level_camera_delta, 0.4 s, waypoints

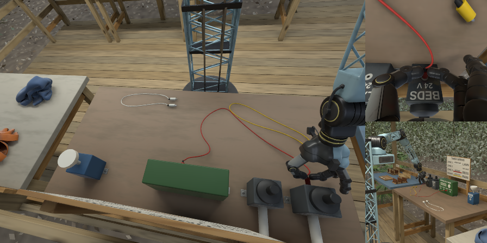R 358 646 116, -3 91 -41, 99 -4 -16, 6, tips 0 -18 159, 30 95 176, 0 12 161, -30 95 176. Camera 698, -11 86 50, 99 13 0

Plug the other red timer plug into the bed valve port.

R499499490500500500494t500518488i500500500m500474482r500500500
